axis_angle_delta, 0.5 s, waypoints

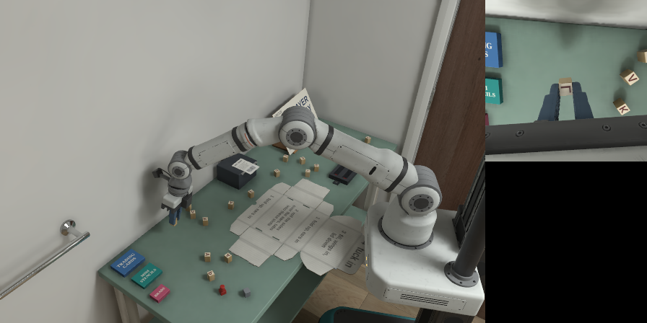R 790 52 83, 17 4 -99, -25 -96 -8, 17. Base. Camera 365 1089 1123, 15 -79 -59, -98 -19 1

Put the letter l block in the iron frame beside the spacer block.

position: -15.2 -14.1 -0.1; rotation: -0.04 0.04 -1.00 27.4; gripper: 0.0
base: 0.0 0.0 0.0
